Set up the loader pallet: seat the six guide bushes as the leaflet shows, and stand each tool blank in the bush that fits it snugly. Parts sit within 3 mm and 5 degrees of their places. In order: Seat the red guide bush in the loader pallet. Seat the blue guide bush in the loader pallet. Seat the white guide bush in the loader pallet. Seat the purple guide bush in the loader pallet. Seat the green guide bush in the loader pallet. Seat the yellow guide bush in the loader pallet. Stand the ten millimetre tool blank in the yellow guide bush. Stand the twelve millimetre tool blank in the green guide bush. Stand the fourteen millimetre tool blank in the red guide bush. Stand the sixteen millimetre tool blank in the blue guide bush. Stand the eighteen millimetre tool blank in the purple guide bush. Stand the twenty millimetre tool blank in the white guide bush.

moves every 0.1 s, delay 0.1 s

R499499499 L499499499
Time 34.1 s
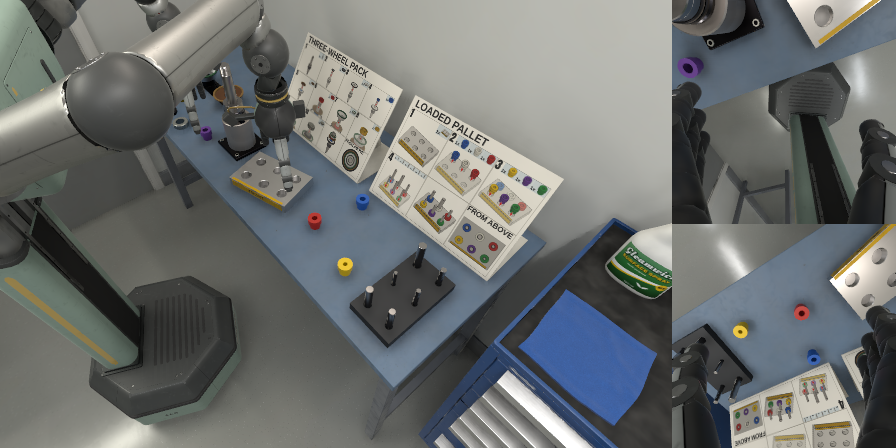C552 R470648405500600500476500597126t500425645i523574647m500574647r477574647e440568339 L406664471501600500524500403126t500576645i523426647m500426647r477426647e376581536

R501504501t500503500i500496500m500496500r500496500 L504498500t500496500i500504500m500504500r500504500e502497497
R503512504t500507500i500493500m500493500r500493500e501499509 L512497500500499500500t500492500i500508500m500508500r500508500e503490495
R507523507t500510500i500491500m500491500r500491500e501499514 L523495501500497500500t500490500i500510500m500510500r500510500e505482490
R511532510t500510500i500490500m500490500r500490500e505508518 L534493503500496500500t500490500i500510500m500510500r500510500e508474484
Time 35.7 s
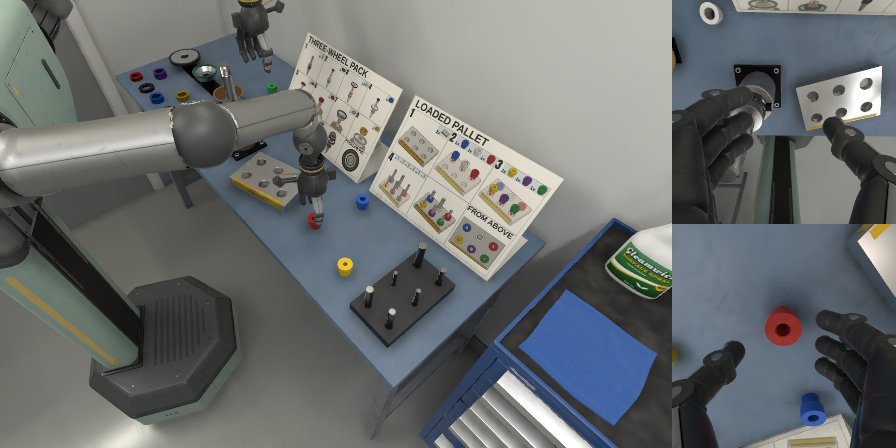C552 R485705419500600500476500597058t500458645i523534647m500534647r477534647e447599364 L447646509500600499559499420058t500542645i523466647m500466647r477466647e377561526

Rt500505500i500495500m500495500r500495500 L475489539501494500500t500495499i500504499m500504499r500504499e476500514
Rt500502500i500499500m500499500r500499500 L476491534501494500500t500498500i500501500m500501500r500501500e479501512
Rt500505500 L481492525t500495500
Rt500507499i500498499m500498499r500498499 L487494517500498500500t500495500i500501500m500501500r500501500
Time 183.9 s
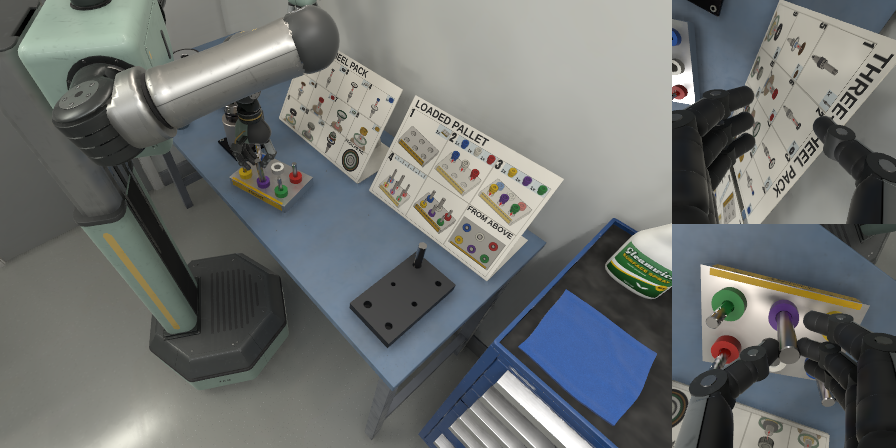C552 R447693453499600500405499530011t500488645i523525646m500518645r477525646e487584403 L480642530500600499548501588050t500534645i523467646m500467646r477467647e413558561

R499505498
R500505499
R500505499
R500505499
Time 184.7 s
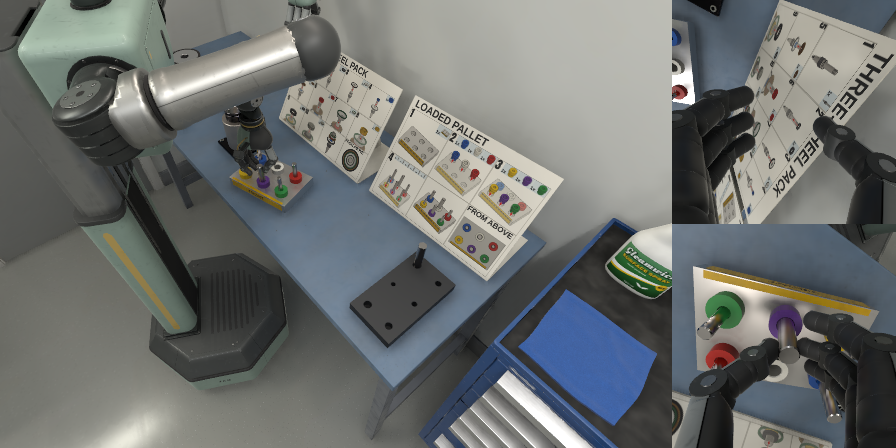C552 R447698453499600500404499530011t500488645i523525646m500518645r477525646e487588404 L480642530500600499548501588050t500534645i523467646m500467646r477467647e413558561

R499501499
hold
Rt500495500m500487495
Rt500484499m500511500
Rt500487497m500510499
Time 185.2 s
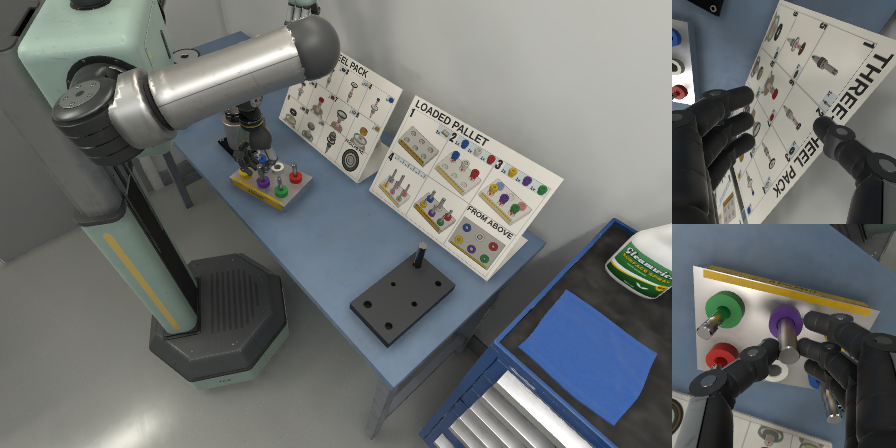C552 R447698453500600500404500529012t500487645i523525646m500517645r477525646e487588404 L480642530500600499548501588050t500534645i523467646m500467646r477467647e413558561

Rt500488496m500512500
Rt500490499m500507501
Rt500495502m500502502
Rt500499502m500499502
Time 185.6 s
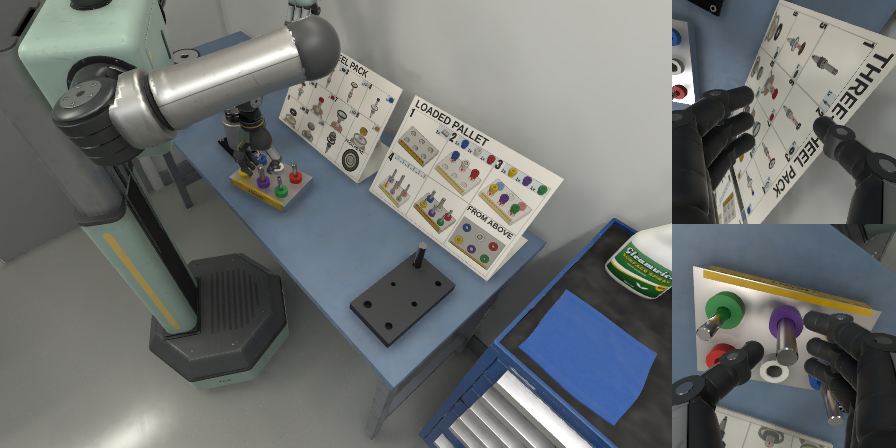C552 R447699453500600500404500530037t500472642i523525646m500527644r477525646e487588405 L480642530500600499548501588050t500534645i523467646m500467646r477467647e413558561

Rt500502502
hold
hold
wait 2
R499492499
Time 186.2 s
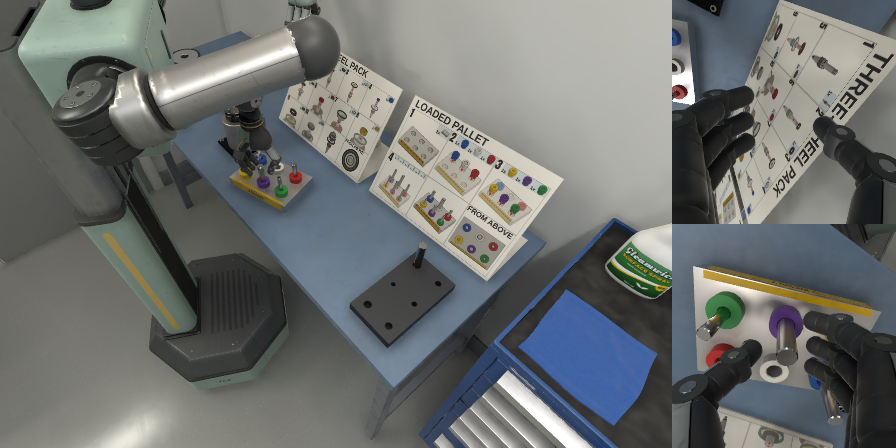C552 R447699453500600500404500530037t500472645i523525646m500527646r477525646e487588405 L480642530500600499548501588050t500534645i523467646m500467646r477467647e413558561

R500483499
R503475497500502500500e499479489
R507469493500503500500
R517468486500505500500
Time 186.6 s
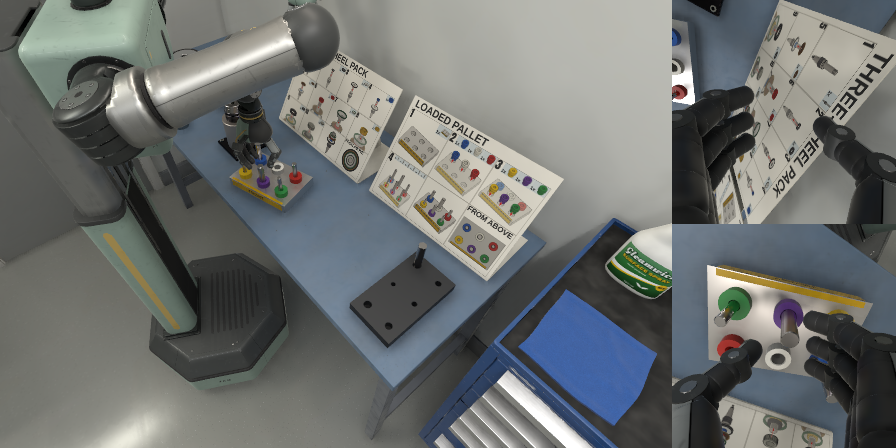C552 R448690452500600500405500531037t500472645i523525646m500527646r477525646e487583402 L480642531500600499548501588050t500534645i523467646m500467646r477467647e413558561

R527472479499507500500
R534477475500508501500
R538483472500509501500
R541487470500510500500
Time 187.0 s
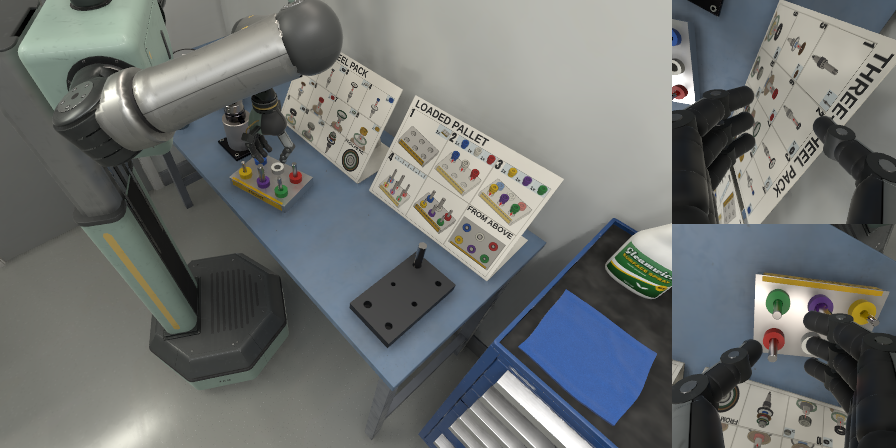C552 R461679443499600501409499541036t500472645i523525646m500527646r477525646e488574385 L480642530500600499548501588050t500534645i523467646m500467646r477467647e413558561

R541490470499510499500e497495457
R541492471499510499500e495495461
R541494471500511500500e494498463
R542495470500512500500
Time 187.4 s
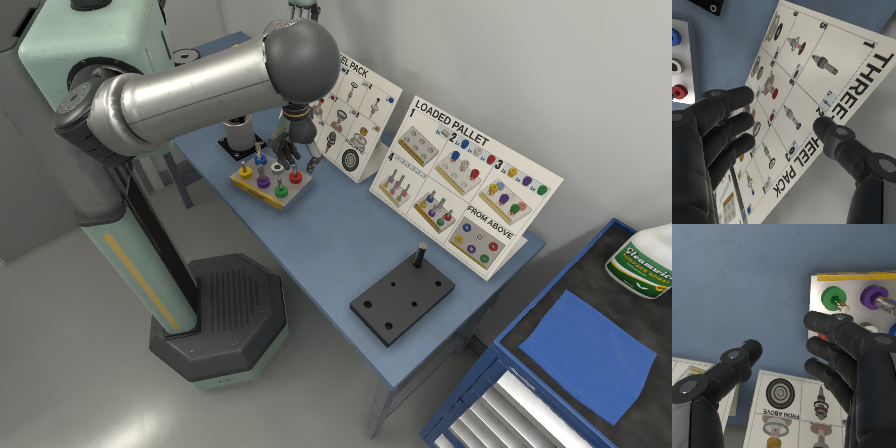C552 R480675430499600500417499555036t500472645i523525646m500527646r477525646e486572365 L480642530500600499548501588050t500534645i523467646m500467646r477467647e413558561

R543496469500512500500
R542497469500512499500
R541497470499512499500
R542497470499512499500
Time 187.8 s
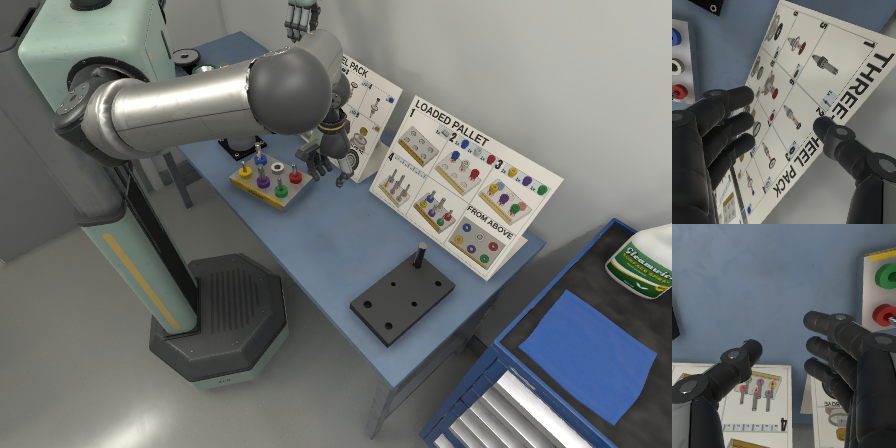C552 R499673416499600501428499570036t500472645i523525646m500527646r477525646e483573351 L480642530500600499548501588050t500534645i523467646m500467646r477467647e413558561

R542497470500511500500e496502488
R542498470500511500500e497502492
R541499471500511499500e500504496
R542501470499511499500e502506499
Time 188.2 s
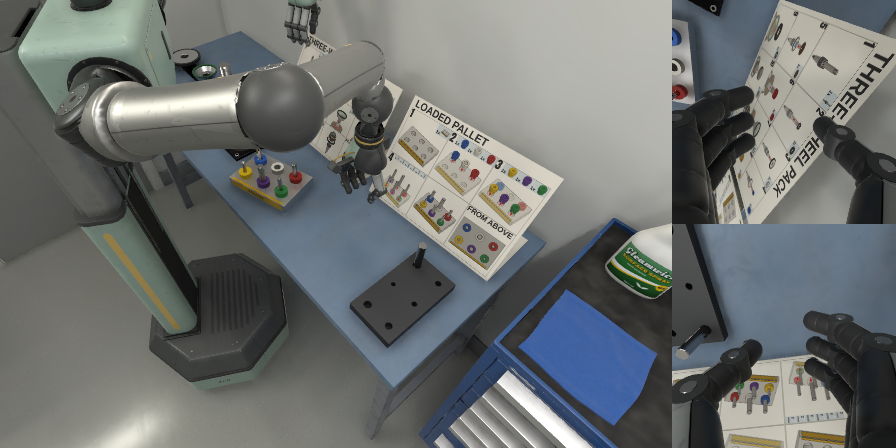C552 R518672403499600500441499581036t500472645i523525646m500527646r477525646e481574344 L480642530500600499548501588050t500534645i523467646m500467646r477467647e413558561

R541503470499511499500e504507503
R541507471500510499500e506509507
R540510472500509499500
R538516473500509499500
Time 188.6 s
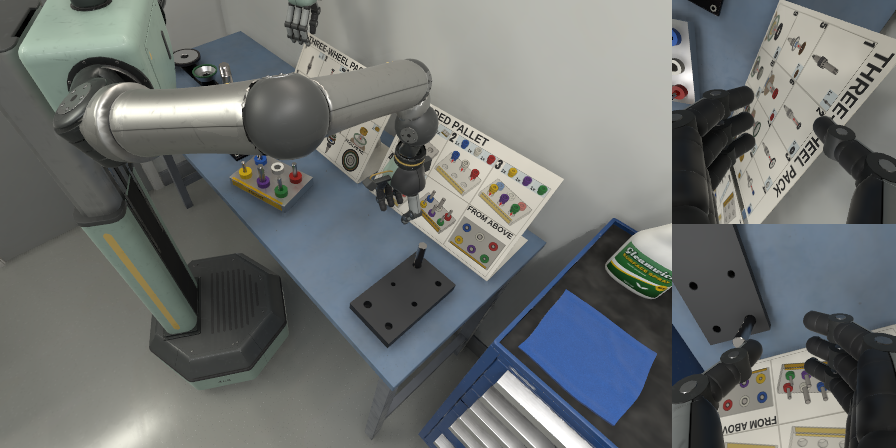C552 R536675390499600500455499589036t500472645i523525646m500527646r477525646e482577344 L480642530500600499548500588050t500534645i523467646m500467646r477467647e413558561

R533522476500508499500
R522525484499506499500
R512526491499504499500e509524510
R504526497500502499500e507524506
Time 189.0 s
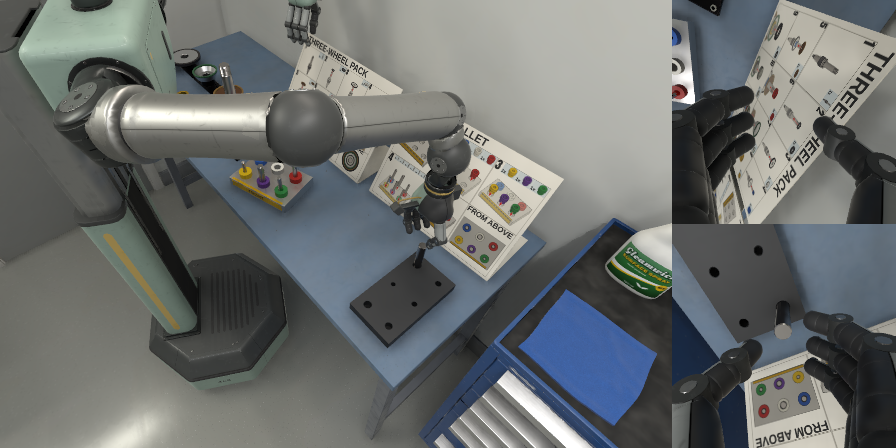C552 R549685381499600500465500594036t500472645i523525646m500527646r477525646e486585349 L480642530500600499548500588050t500534645i523467646m500467646r477467647e413558561

R499525498
R498520500
R499515500
R499508500
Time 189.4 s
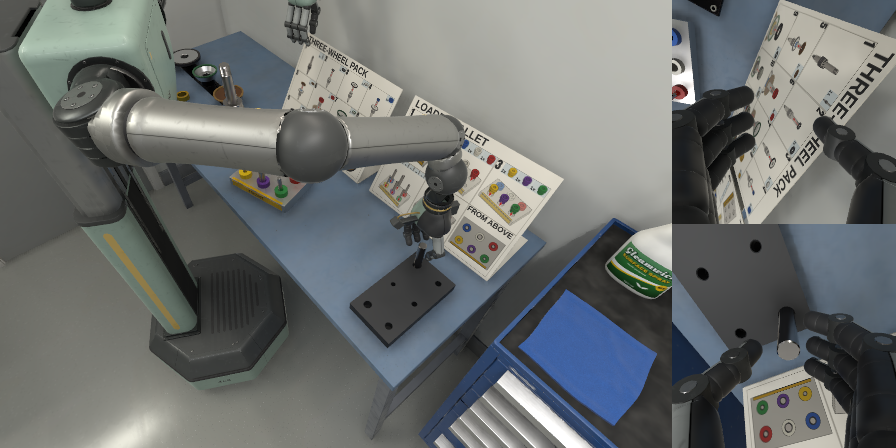C552 R550695380500600500466500594036t500472645i523525646m500527646r477525646e488593350 L480641530500600499548500588050t500534645i523467646m500467646r477467647e413558561

hold
hold
hold
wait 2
R498499501
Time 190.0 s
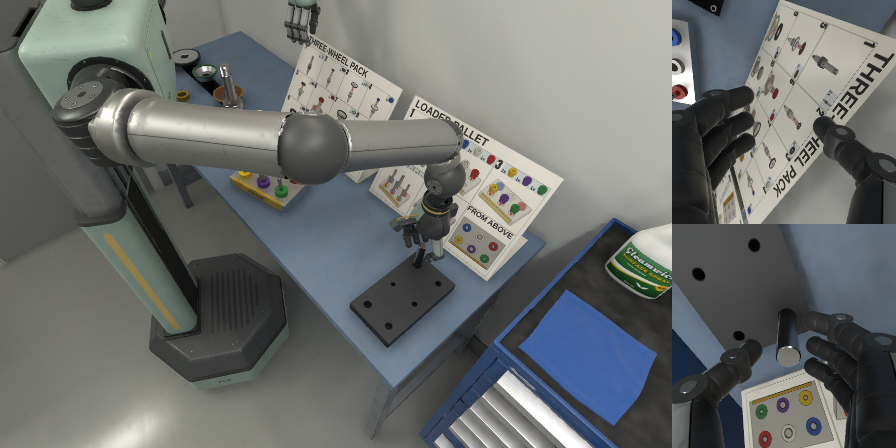C552 R550697380500600500466500594036t500472645i523525646m500527646r477525646e488594350 L480642530500600499548501588050t500534645i523467646m500467646r477467647e413558561

hold
hold
hold
Rt500512500m500492502
Rm500482494
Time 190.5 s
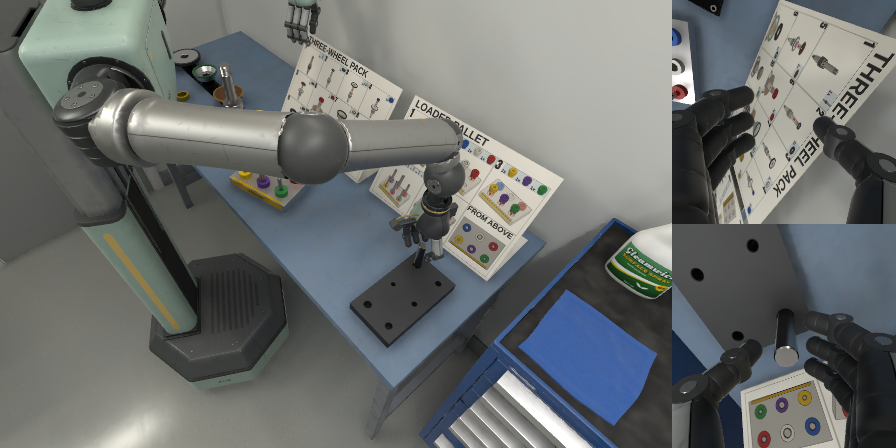C552 R550697381500600500466500594036t500473645i523525646m500526646r477525646e488594350 L480642530500600499548501588050t500534645i523467646m500467646r477467647e413558561

Rm500482494
Rm500482493
Rt500505499m500483492
Rt500508498m500483492
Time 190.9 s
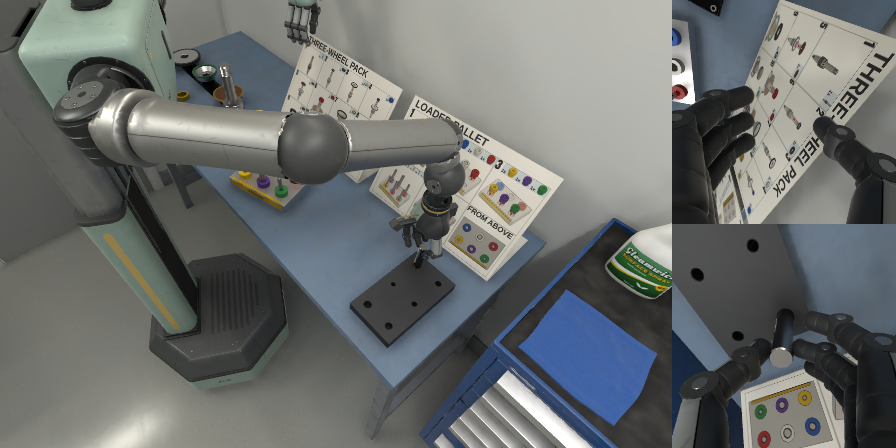C552 R550697381500600500466500594015t500480646i523525646m500513644r477525646e488594350 L480642530500600499548501588050t500534645i523467646m500467646r477467647e413558561

Rt500512496
Rt500515495m500483492
Rt500518493
Rt500520492
hold
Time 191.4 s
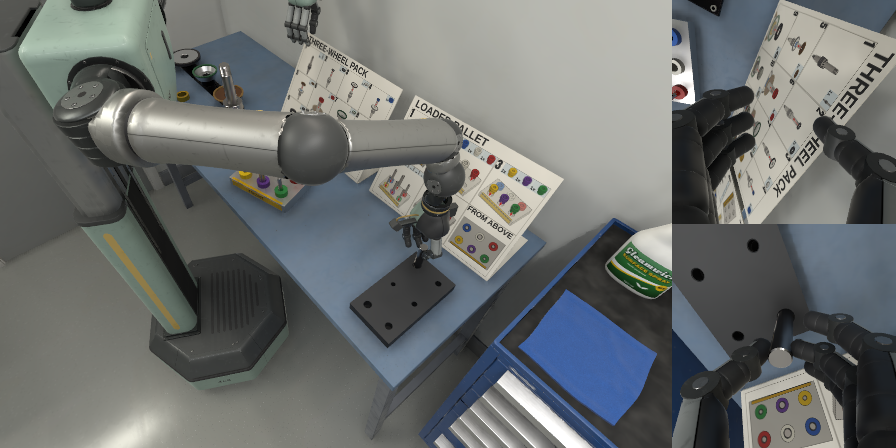C552 R550697381500600500466500594014t500481646i523525646m500513643r477525646e488594350 L480642530500600499548501588050t500534645i523467646m500467646r477467647e413558561

hold
R499491499
R499483499
R498474501
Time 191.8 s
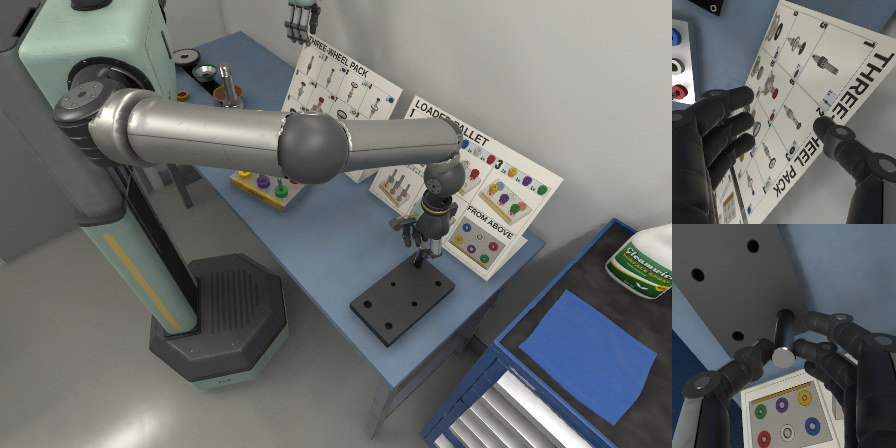C552 R550696380500600500466500594013t500483645i523525646m500514644r477525646e488593350 L480642530500600499548501588050t500534645i523467646m500467646r477467647e413558561

R494467504500498500500
R486463511500496500500
R478464518500495500500
R471468525500495500500
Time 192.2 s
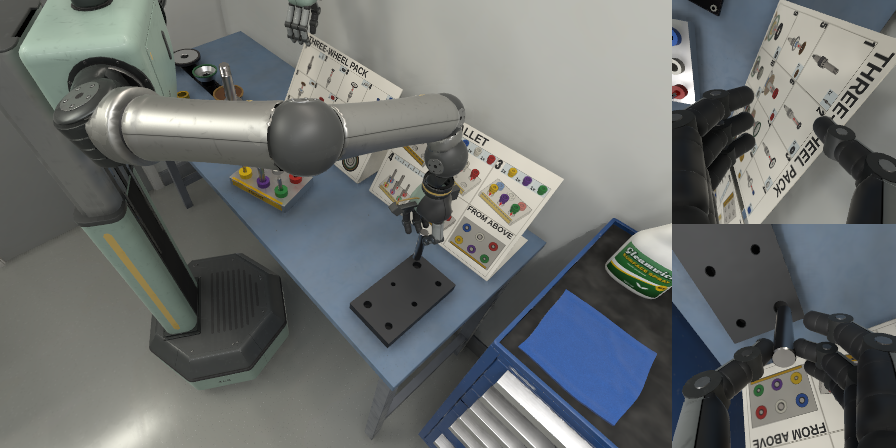C552 R547683383500600500463500593013t500483645i523525646m500515644r477525646e486586347 L480642530500600499548501588050t500534645i523467646m500467646r477467647e413558561

R465473531500494501500e495482500
R462481532500493501500e497485504
R461486534500492500500e499490506
R460489535500491500500e499487509
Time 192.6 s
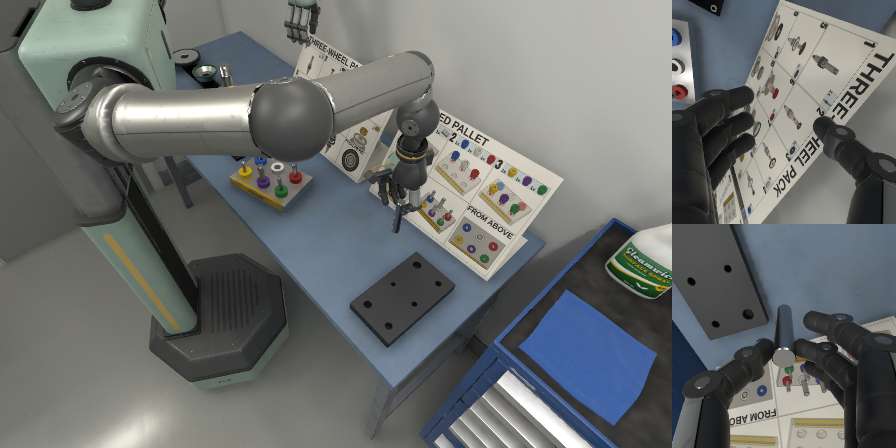C552 R533672396500600500455500589013t500483645i523525646m500515644r477525646e483578345 L480641530500600499548501588050t500534645i523467646m500467646r477467647e413558561

R459491534500491501500e499483514
R459492534500492501500e501487517
R460493534501492501500e502492516
R460493534501491500500
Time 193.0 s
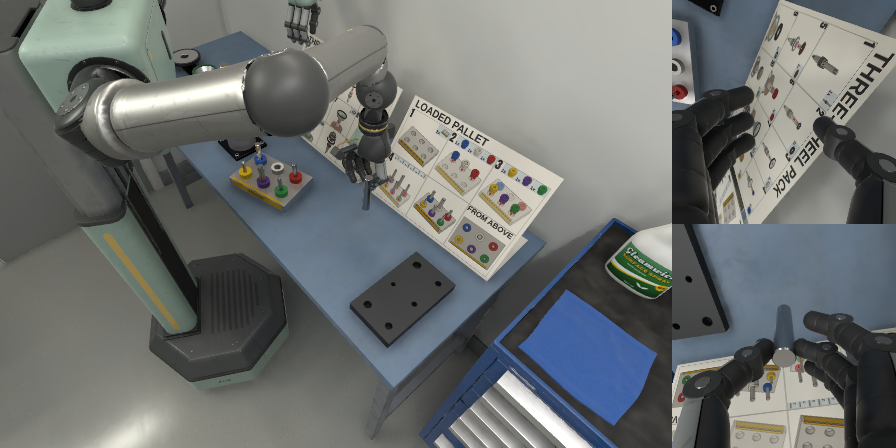C552 R516668412500600499443501582013t500483645i523525646m500515644r477525646e482572350 L480642530500600499548501588050t500534645i523467646m500467646r477467647e413558561

R459493535500490500500
R459492534500491501500
R460493534500491501500
R461493534501491500500e502493531
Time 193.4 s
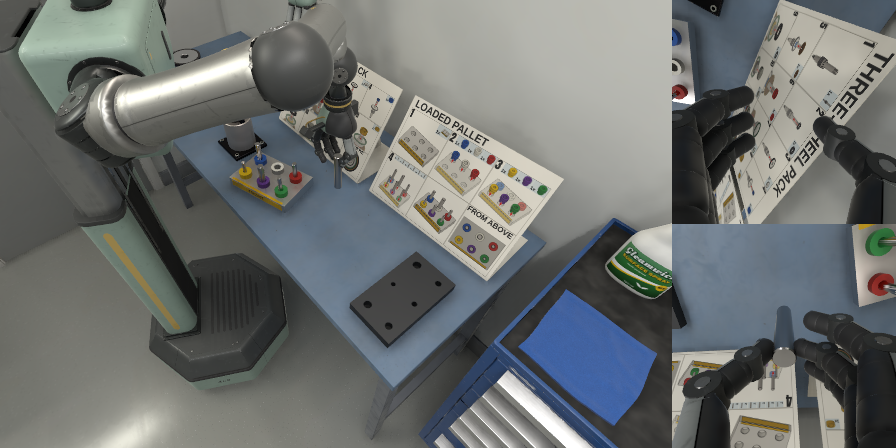C552 R498665427500600500432500574013t500483645i523525646m500515644r477525646e484569359 L480642530500600499548501588050t500534645i523467646m500467646r477467647e413558561

R460494535501491500500e501492533
R461496534500492500500e501495536
R460498535500492501500e500498540
R460503535501492501500e499501541
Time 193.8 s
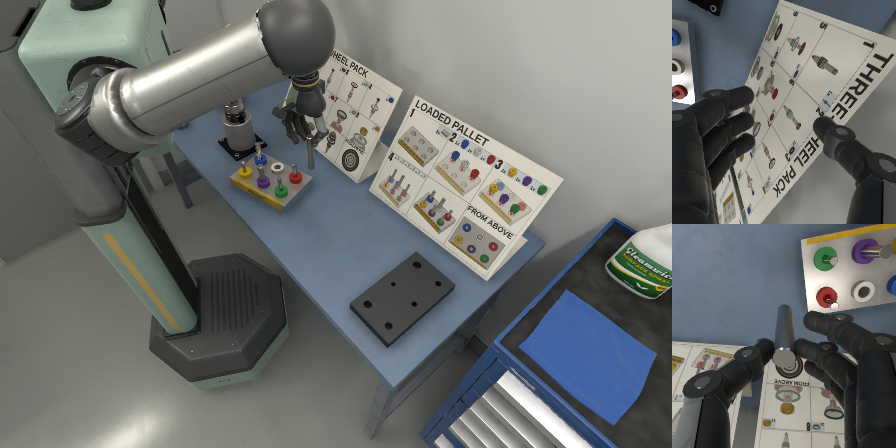C552 R481663443500600500423501564013t500483645i523525646m500515644r477525646e485566374 L480642530500600499548501588050t500534645i523467646m500467646r477467647e413558561

R461508534501492500500
R464516532500492500500
R468523529501493500500
R475528522501495500500
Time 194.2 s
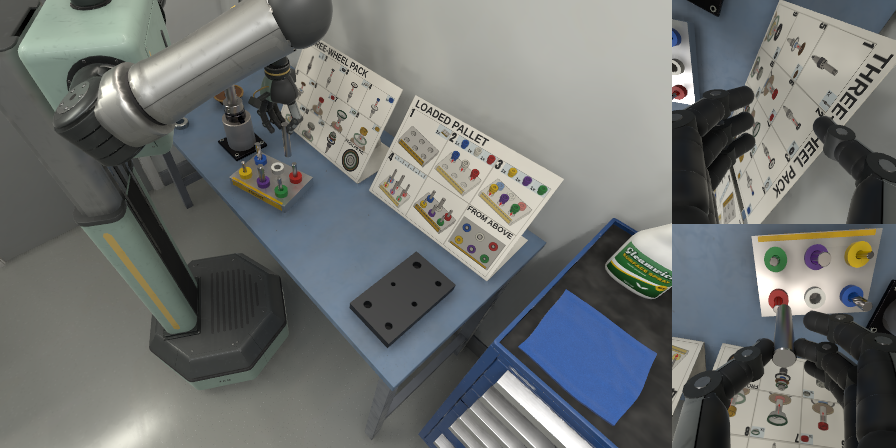C552 R465668459500600499416500554013t500483645i523525646m500515644r477525646e484568394 L480642531500600499548501588050t500534645i523467646m500467646r477467647e413558561

R484528513500496500500
R491523506
R496516502501498500500
R498509500
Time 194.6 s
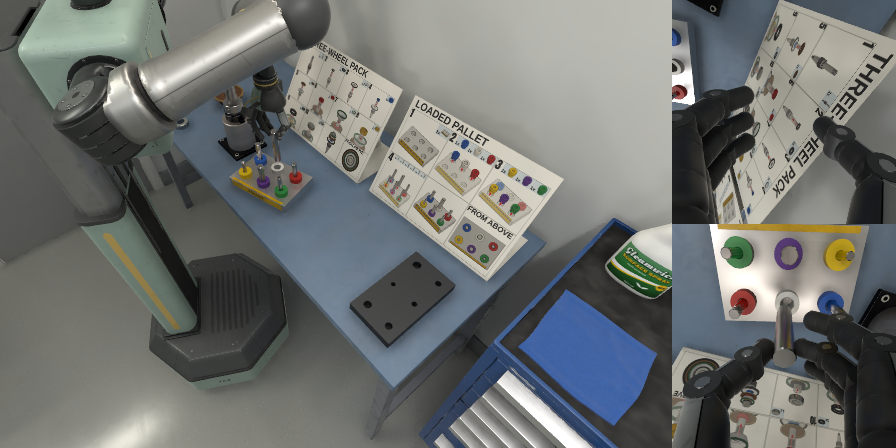C552 R457680467500600499413500549013t500483645i523525646m500515644r477525646e484576406 L480642531500600499548501588050t500534645i523467646m500467646r477467647e413557561

R499505498
hold
R499499499
R499499499
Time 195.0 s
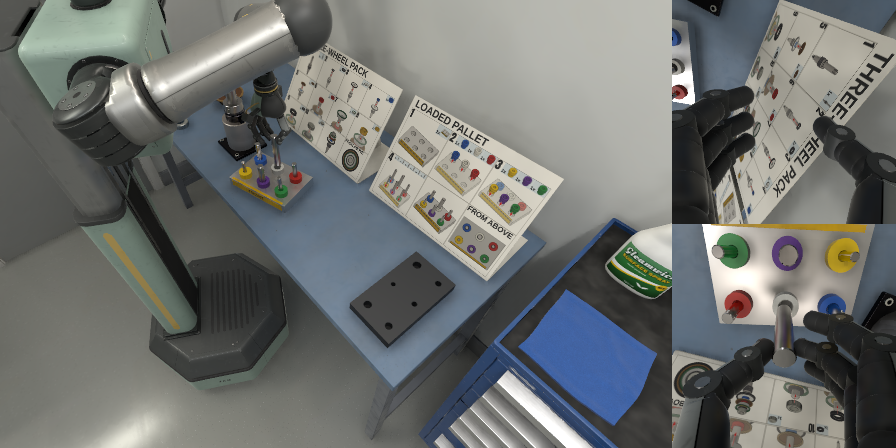C552 R457683467500600500412500547013t500483645i523525646m500515644r477525646e484578407 L480642530500600499548501588050t500534645i523467646m500467646r477467647e413557561

hold
hold
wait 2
R500498498
Re499497499
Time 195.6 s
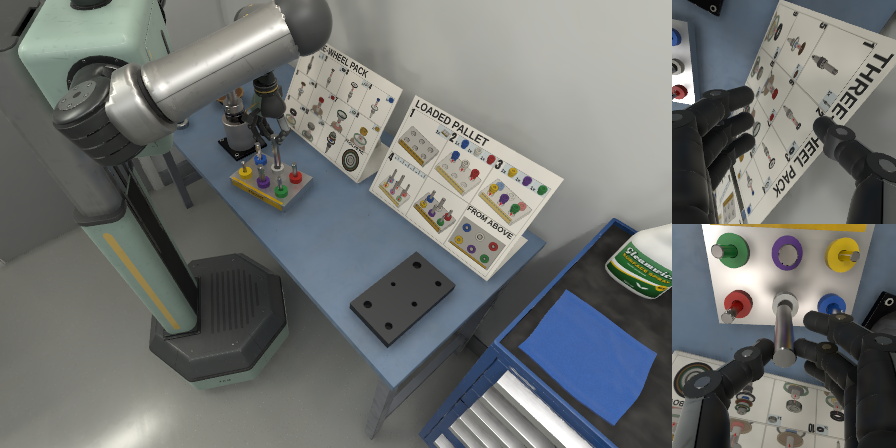C552 R457684467500600500412500547013t500483645i523525646m500515644r477525646e484578407 L480642530500600499548501588050t500534645i523467646m500467646r477467647e413558561

hold
hold
hold
R498500499
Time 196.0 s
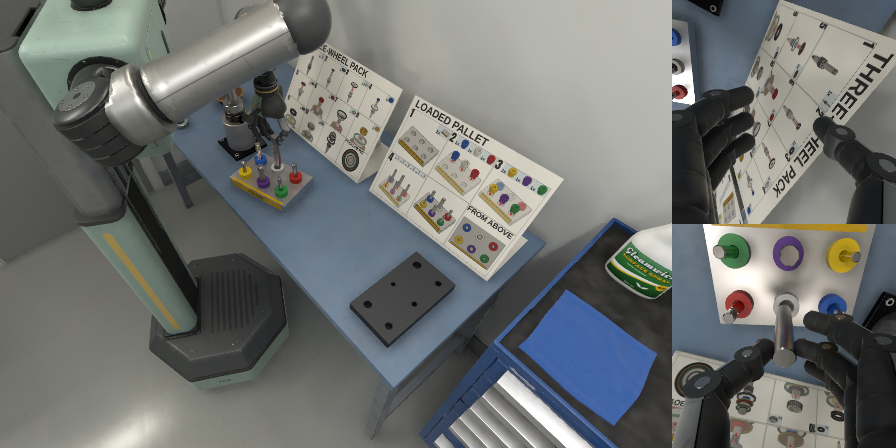C552 R457684467500600500412500547013t500483645i523525646m500515644r477525646e484578407 L480642530500600499548501588050t500534645i523467646m500467646r477467647e413558561

R497502499
R496503499
R496503499
R497504499
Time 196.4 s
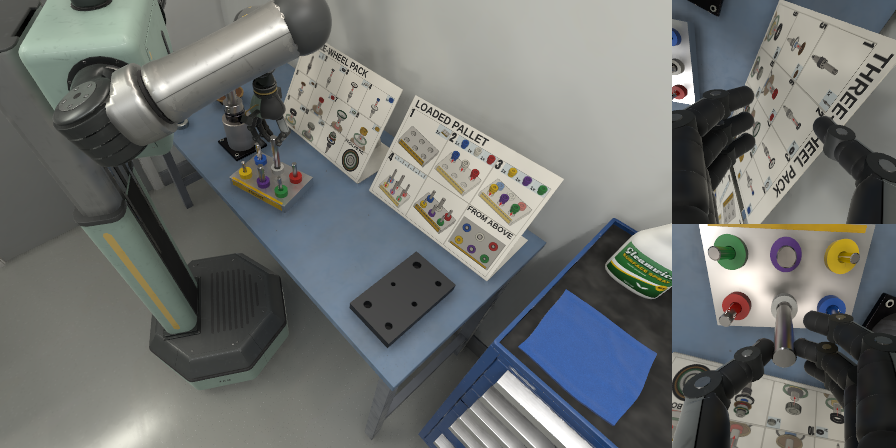C552 R456685467500600500412500547013t500483645i523525646m500515644r477525646e484578407 L480642530500600499548501588050t500534645i523467646m500467646r477467647e413558561

R499505499
R499504498
R499504498
R499504499
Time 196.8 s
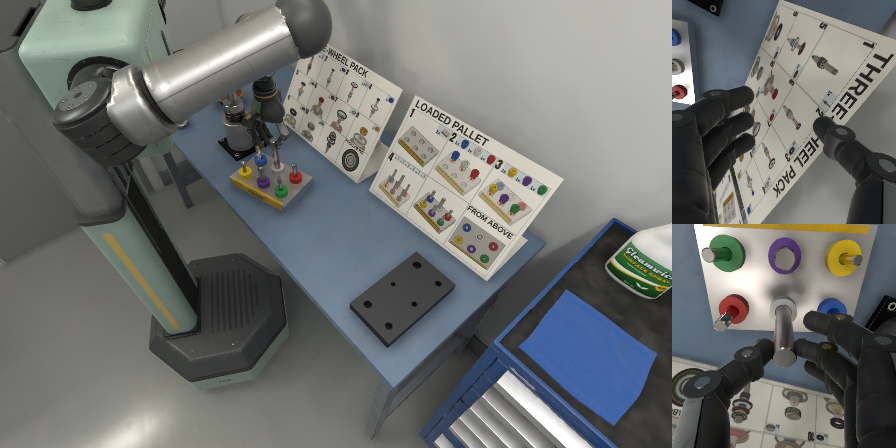C552 R456687467500600500412500547013t500483645i523525646m500515644r477525646e484580408 L480642530500600499548501588050t500534645i523467646m500467646r477467647e413558561

R499504499
R499504499
R499504499
R499504499
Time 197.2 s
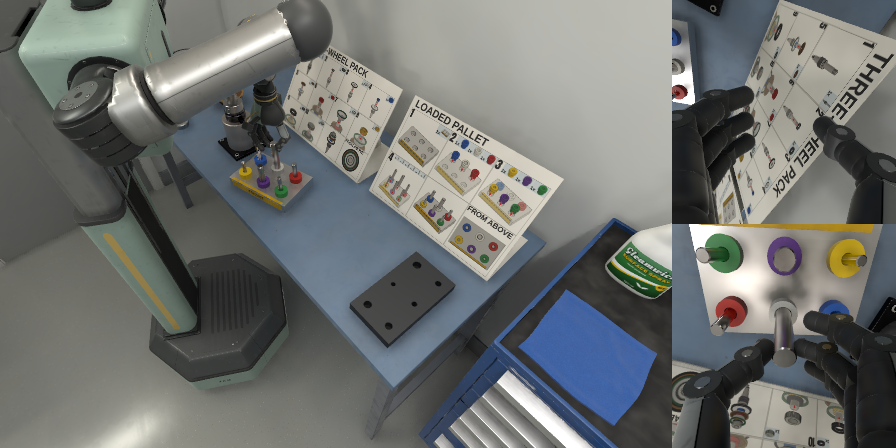C552 R456690467500600500412500547013t500484645i523525646m500515644r477525646e484582409 L480642530500600499548501588050t500534645i523467646m500467646r477467647e413558561

R499504498
R499504498
R499504499
R499504499
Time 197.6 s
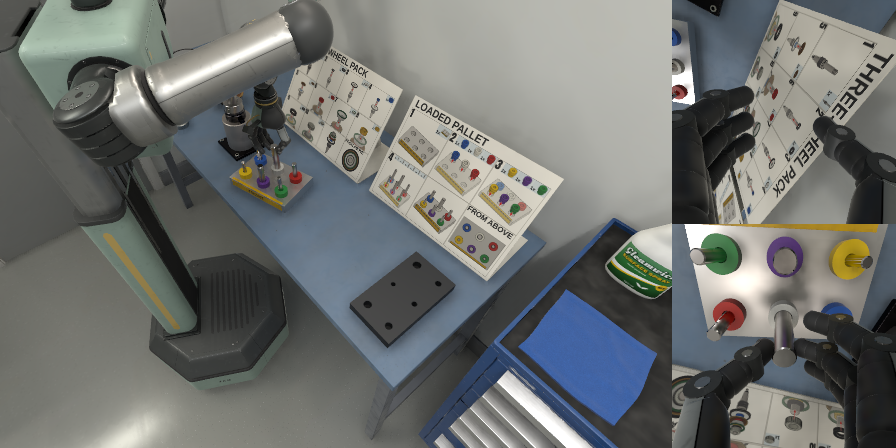C552 R456692467500600500412500547013t500484645i523525646m500515644r477525646e484584410 L480642530500600499548501588050t500534645i523467646m500467646r477467647e413558561

R499504499
R499504499
R499504499
R499503499
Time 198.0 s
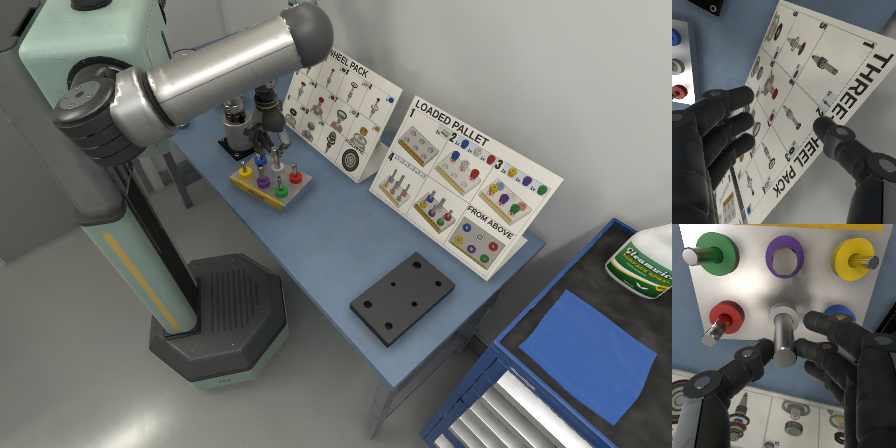C552 R456695467500600500412500547013t500484645i523525646m500515644r477525646e485585410 L480642530500600499548501588050t500534645i523467646m500467646r477467647e413558561

hold
hold
Rt500486500m500509500
Rt500483499m500509499
Rt500484498m500508498
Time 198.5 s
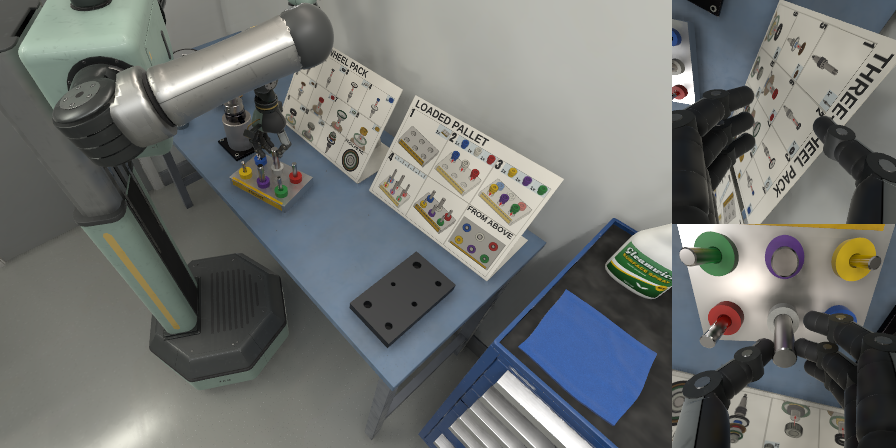C552 R456695467500600500412500547016t500482645i523525646m500516644r477525646e485586410 L480642530500600499548501588050t500534645i523467646m500467646r477467647e413558561

Rt500488499m500510500
Rt500498500m500505502
Rt500503501m500502503
Rt500505501
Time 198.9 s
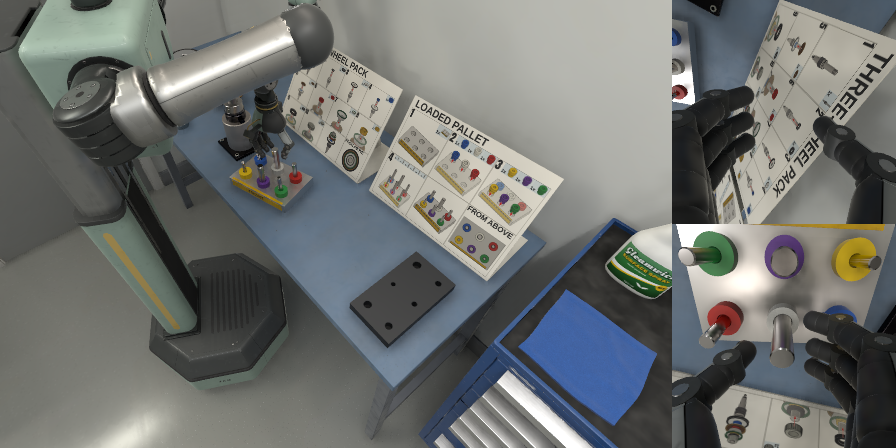C552 R455696467500600500412500547042t500467644i523525646m500527644r477525646e485586410 L480642530500600499548501588050t500534645i523467646m500467646r477467647e413558561

hold
Rm500499501
hold
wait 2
R499491499
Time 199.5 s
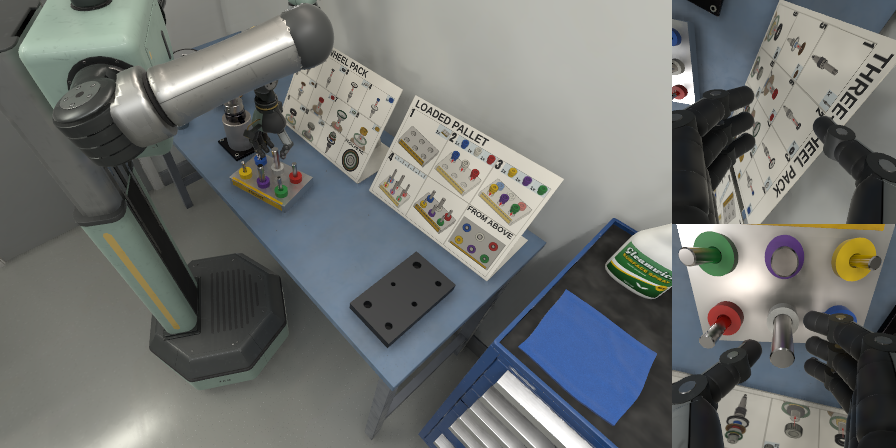C552 R455696467500600500412500547036t500472645i523525646m500526647r477525646e485586410 L480642530500600499548501588050t500534645i523467646m500467646r477467647e413558561

R500482498
R502471494e499479489
R505463488e500473480
R512461478e502473468
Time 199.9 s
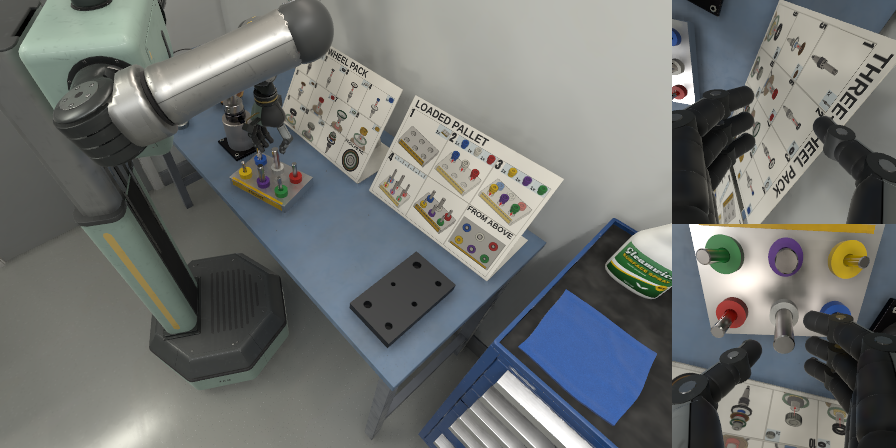C552 R456688466500600500412500547036t500472645i523525646m500526647r477525646e484581408 L480642531500600499548501588050t500534645i523467646m500467646r477467647e413558561

R518463468e503475457
R522468462e502478451
R524472459e500482449
R525475457e498486447
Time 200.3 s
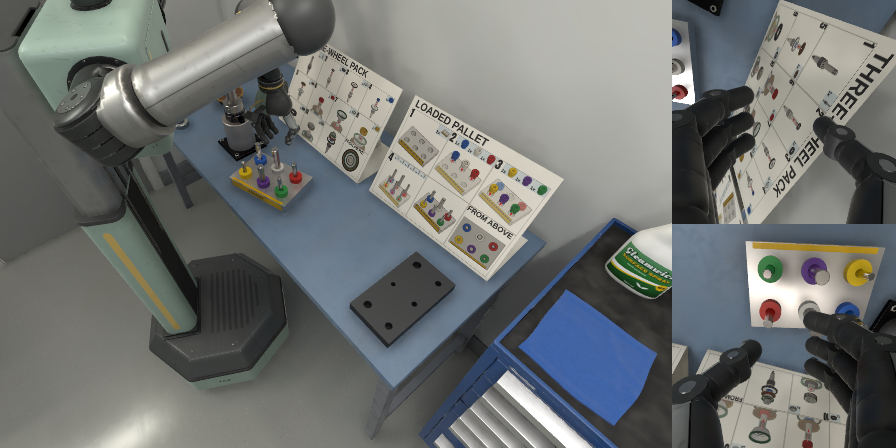C552 R463672454500600501412500547036t500472645i523525646m500526647r477525646e485569390 L480642530500600499548501588050t500534645i523467646m500467646r477467647e413558561

R524479458e495490449
R523483460e493492452
R520486465e492494461
R515490472
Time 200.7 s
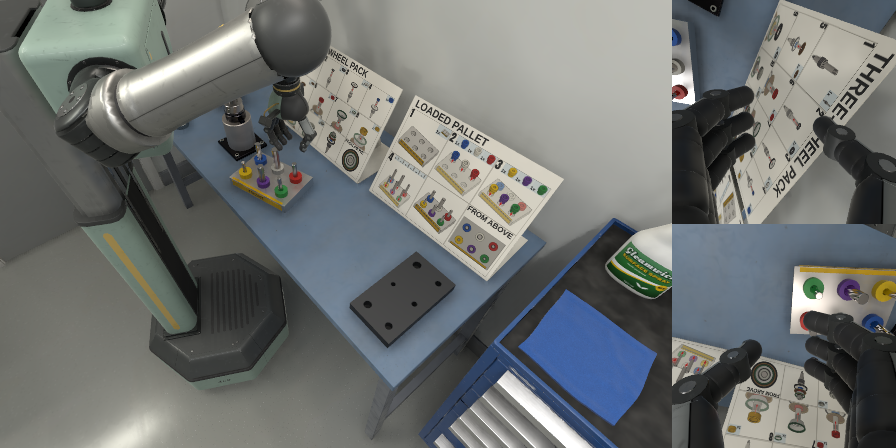C552 R474663435500600501412500547036t500472645i523525646m500526647r477525646e483564366 L480642530500600499548501588050t500534645i523467646m500467646r477467647e413558561

R510493482
R505496491
hold
hold
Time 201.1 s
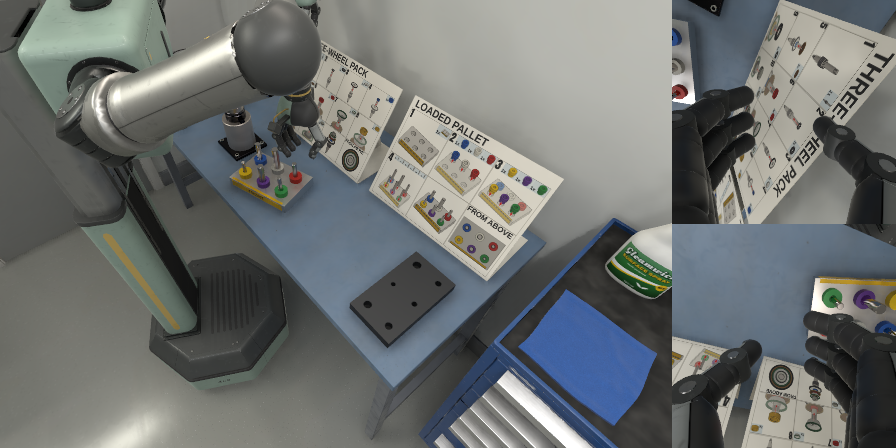C552 R480660427500600500412500547036t500472645i523525646m500526647r477525646e480563357 L480642530500600499548501588050t500534645i523467646m500467646r477467647e413558561

hold
hold
hold
hold
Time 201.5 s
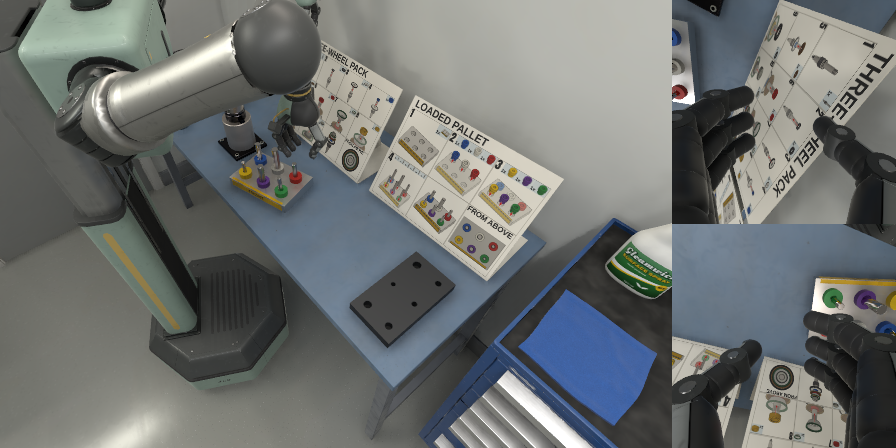C552 R480660427500600500412500547036t500472645i523525646m500526647r477525646e480563357 L480642530500600499548501588050t500534645i523467646m500467646r477467647e413558561

hold
hold
hold
hold
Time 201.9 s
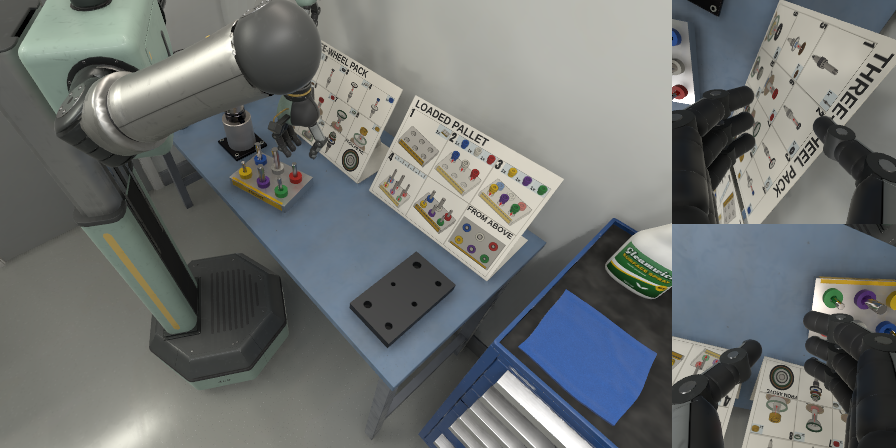C552 R480660427500600500412500547036t500472645i523525646m500526647r477525646e480563357 L480642530500600499548501588050t500534645i523467646m500467646r477467647e413558561

hold
hold
hold
hold
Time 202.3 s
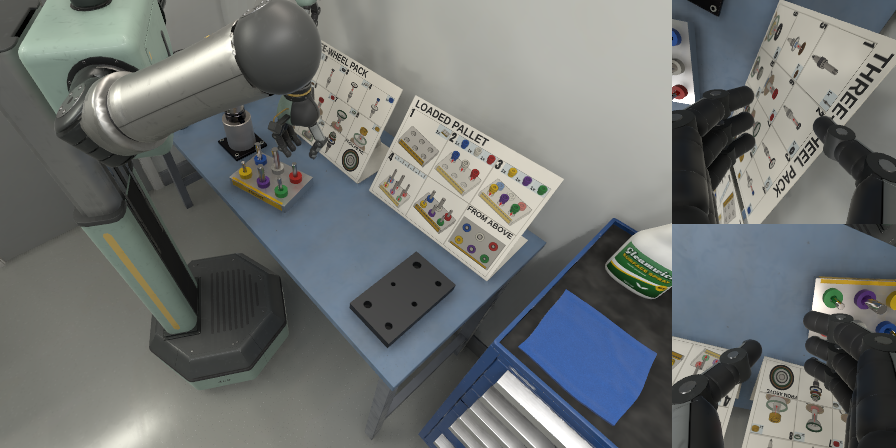C552 R480660427500600500412500547036t500472645i523525646m500526647r477525646e480563357 L480642530500600499548501588050t500534645i523467646m500467646r477467647e413558561

done
